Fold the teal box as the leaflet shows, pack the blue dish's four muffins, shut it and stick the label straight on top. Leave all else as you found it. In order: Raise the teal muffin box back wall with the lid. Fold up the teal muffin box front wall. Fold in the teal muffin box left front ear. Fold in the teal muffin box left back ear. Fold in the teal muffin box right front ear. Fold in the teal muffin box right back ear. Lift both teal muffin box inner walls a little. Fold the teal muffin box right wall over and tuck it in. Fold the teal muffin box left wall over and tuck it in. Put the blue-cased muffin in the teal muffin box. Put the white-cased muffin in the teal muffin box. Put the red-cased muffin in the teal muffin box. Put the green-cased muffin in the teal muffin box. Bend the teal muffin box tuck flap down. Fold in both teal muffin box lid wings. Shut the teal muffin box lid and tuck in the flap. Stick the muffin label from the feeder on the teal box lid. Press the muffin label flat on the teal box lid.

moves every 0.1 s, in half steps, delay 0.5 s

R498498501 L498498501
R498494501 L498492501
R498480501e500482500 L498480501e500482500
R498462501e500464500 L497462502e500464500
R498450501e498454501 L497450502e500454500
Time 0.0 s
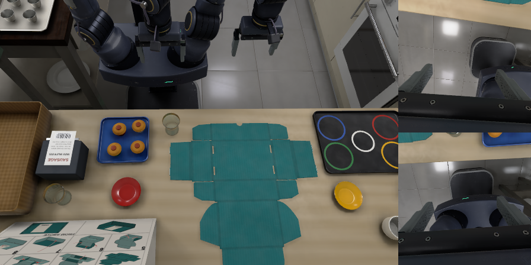C566 R483671384500600500400500492110e415611423 L554671393500600500400500492110e540616470

R497446502e500456500 L499446503e500456500
R498454504e500458500 L499454503e500458500
R499460503e500456500 L498458501e500456500
R498474501e500460500 L498472501e500460500
hold
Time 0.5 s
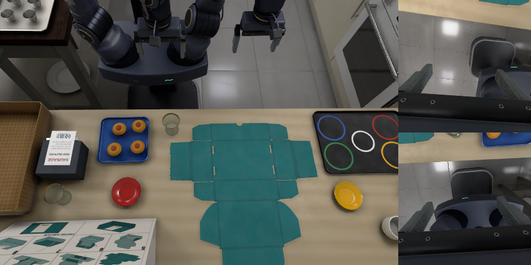C566 R483667384500600500400500492110e415608423 L554667393500600500400500492110e540613469

hold
hold
hold
hold
B501502499
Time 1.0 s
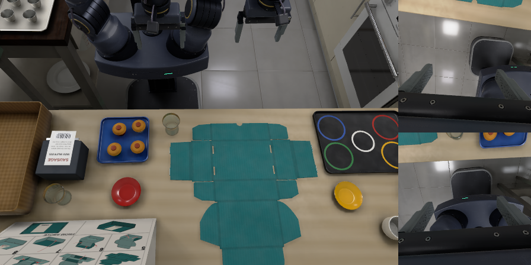C566 R483656384500600500400500492110e415597423 L554655393500600500400500492110e540602469

B504510496
B509523492
B514537488
B519548484
B522555481
B523558480
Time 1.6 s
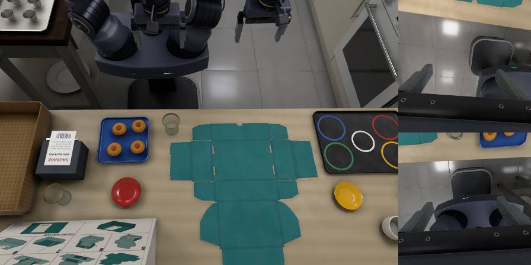C566 R483656384500600500400500492110e416596423 L554655393500600500400500492110e540601469

B522558480
B521552482
B518544485
B513532489
B507519493
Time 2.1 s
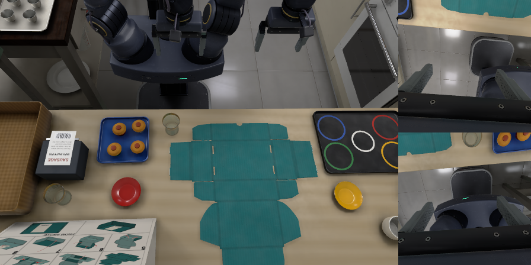C566 R497656378500600500400500496110e434596419 L568655384500600500400500496110e561601460

hold
hold
hold
hold
hold
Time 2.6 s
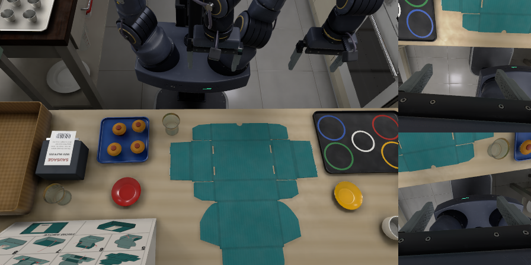C566 R521656366500600500400500503110e457596412 L592656367500600500400500503110e586601445

hold
hold
R497518476497500499500 L496518477
R497540448493498500500 L491542449500498500500
R498560425490498499500 L489560425
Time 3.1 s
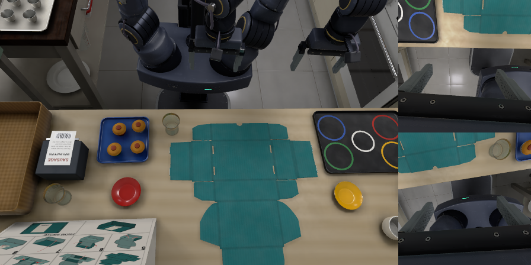C566 R521656366500600500400500504110e458596412 L593655367500600500400500504110e588601444

R499562419489498497500 L488564421499498503500
R500564417489498497500 L489564418
R498564418489498497500 L489566418498498501500
R497566416487498498500 L488566417498498501500
R497564416487498498500 L488566417498496501500
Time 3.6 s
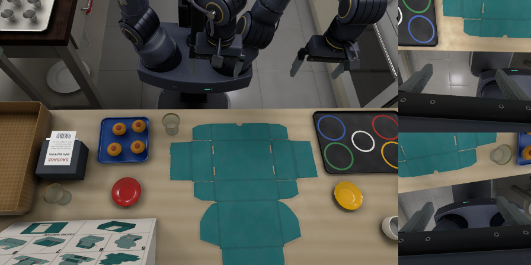C566 R522660361500600498400500503110e460597410 L592660362500600500400500503110e588600439

R498562418487498498500 L489566418
R500564417487498498500 L489568418498498501500
R498564418487498498500 L489564418498498501500
R498564418489498497500 L489564418498498501500
R498564418489498497500 L487564419498498501500
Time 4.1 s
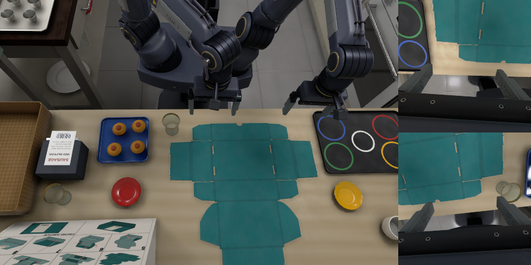C566 R522677339502599489400502501110e467600399 L590677340498600501400498501110e590600416

R500566417487498498500 L489566418498498501500
R498564418487498498500 L489564418498498501500
R498558425489498497500 L489560425498498501500
R498544441492498498500 L490546443498498501500
R499526466493500500500 L494528466
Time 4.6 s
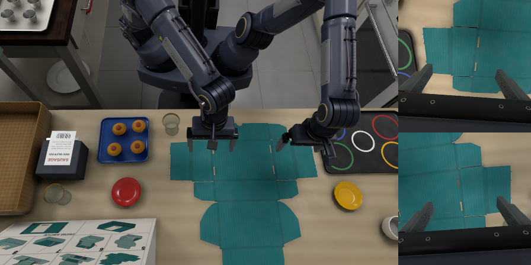C566 R522693319503598480400503499110e474608386 L587693320497600501400497499110e590608391

R499508487 L496508486
hold
R498498501 L498498501
hold
L499498503
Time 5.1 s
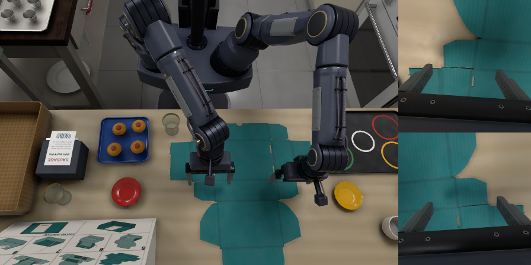C566 R521709297505596471400504497110e479619372 L585710299496600500400496497110e588621371

hold
R498496504 L498496504
R496496505 L496494505
hold
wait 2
R499514503 L498514504
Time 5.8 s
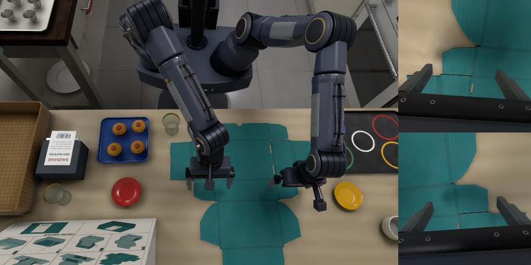C566 R522712294505595469400504497110e480621372 L585712296496600500400496497110e588623369

R499530503 L498530504
R498536504 L497536502
R499530503 L497530502
R502522503 L495522503
R504516502 L495516503
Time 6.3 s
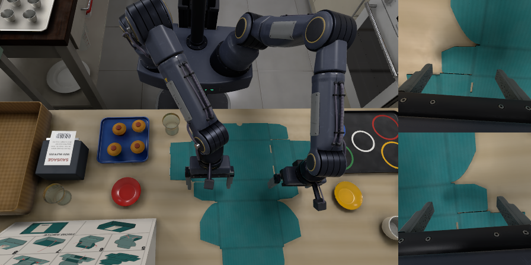C566 R521711295505595469400504497110e480620372 L584712296496600500400496497110e588622369

R508508502 L489508502
R511504503 L485502502
R511500503 L487498501
L492498502
hold
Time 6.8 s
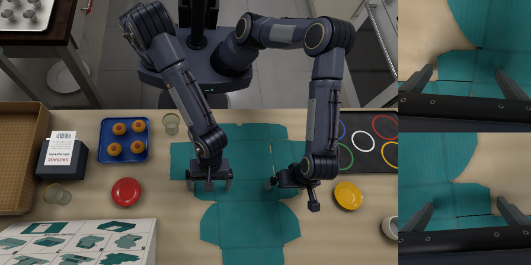C566 R522719295505595469400504497110e482623370 L584720297496600500400496497110e588625367

R504498502
hold
hold
R505498504501496497500 L495498508501498502500
R509498507501494497500 L498498517501494502500
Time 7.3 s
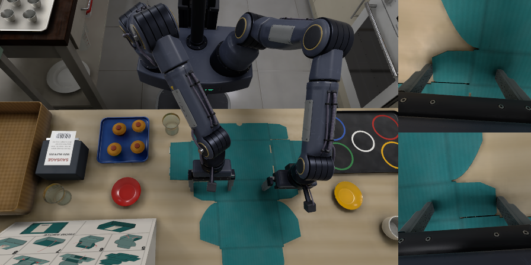C566 R523721295504595469400503497110e484624369 L582721297496600500400496497110e587625366

R515498510501488497500 L505498532499490503500
R523498515499484498500 L509496543498486501500
R526498517499482498500 L512496551500482500500
R527498519501480497500 L511498554500480500500
R529498518500480496500 L511498554499480503500
R530498519500480496500 L512496556499480503500
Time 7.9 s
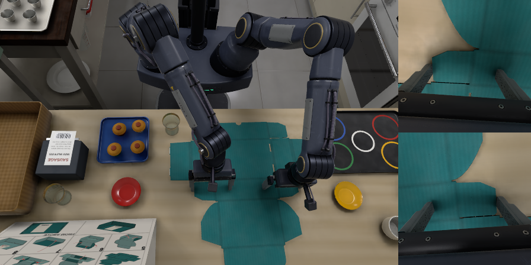C566 R524721295505595469400503495110e484624369 L583721299496600500400496494110e587624367

R531498521501480497500 L513496557501480502500
R531498521501480497500 L510498557501482502500
R529498522499480498500 L507498556501482502500
R530498524499480498500 L507498556500480500500
R530498524501480497500 L506498554500482500500
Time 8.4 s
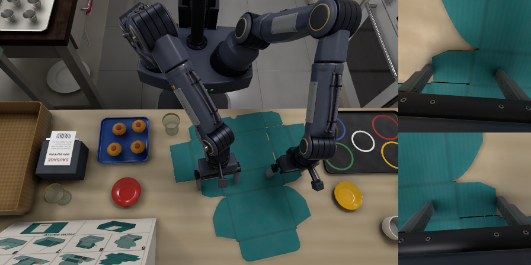C566 R530721299510595470402504479110e483624369 L587721311496600499402496478110e589617375

R527498522501484497500 L504496546498484501500
R516498516501488497500 L503496533
R508496509 L502494520499494503500
R497486502 L505486509
R490478499 L509478507500500500500
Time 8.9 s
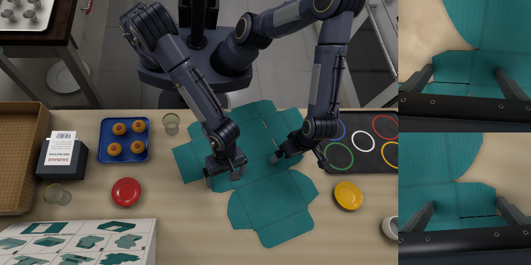C566 R537721303515595472407503462110e483624369 L591721325497600499408496462110e590611385

R488482500e505490513 L506482506
Re529490522 L502492503
Re543492526
Re546494526
Re543498526
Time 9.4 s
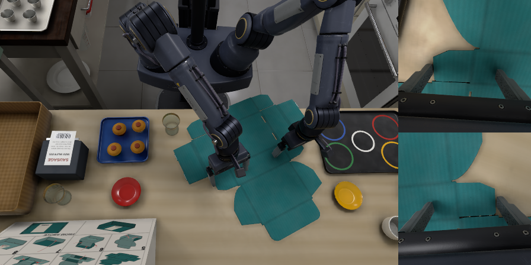C566 R539719305517595474410504456110e482624369 L593720331496600498410495456110e591609390

Re543500526
Re545504525
R499490514495500499470e535490535 L498490497500508500500
R501476537488500495500 L498480485500520500500
R504468565477500493500 L499476470500536500500
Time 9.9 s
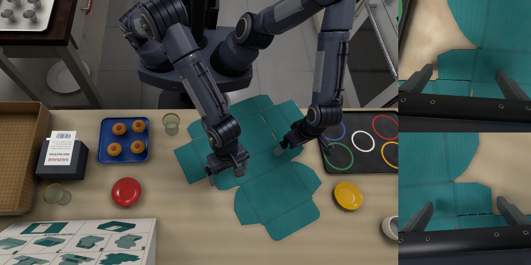C566 R538718305518595474410505456110e489621375 L594718332496600498410495457110e591608392

R506472589470502488500 L502482460500552500500
R509484602466502485500 L503490454500558500500
R508492604464500486500 L505492453499560498500
R508500604464500486500 L507492452499560498500
R507506607463500485500 L511492452500562500500
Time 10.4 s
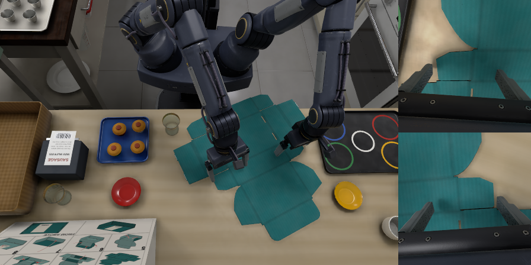C566 R538715310520593468410504456110e497618384 L594716329496600498406495465110e591608392

R504514590470502488500 L514492452500562500500
R503522563477502493500 L519492454498560501500
R502528538485500495500e540526528 L520492451498560501500
R500530516e524518490 L522494455499554498500
R498528504 L515494463499544498500
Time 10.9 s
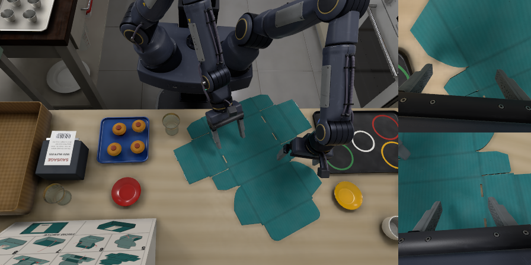C566 R541712336530575442410502456080e500607411 L595713317496600501402496517110e594613384

R499524503 L509494481499528498500
R499520505 L505496492500514500500
L501498497
R495520503
hold
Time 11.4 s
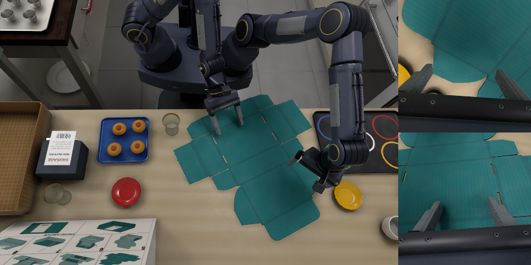C566 R542719347534564431410500456080e511612425 L601712304497600503423496564110e597622375

hold
hold
L506514506501508497500
L511528510502516496500
L512536512502516496500
L507532508501512497500
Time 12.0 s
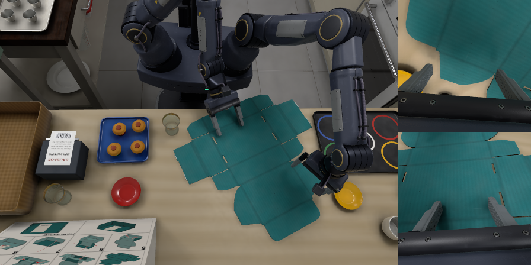C566 R542719347535562429410500456080e514614424 L602712303497600504429495571110e597624373

L501524506
L496516505
L492508507
L488504512
L488500512
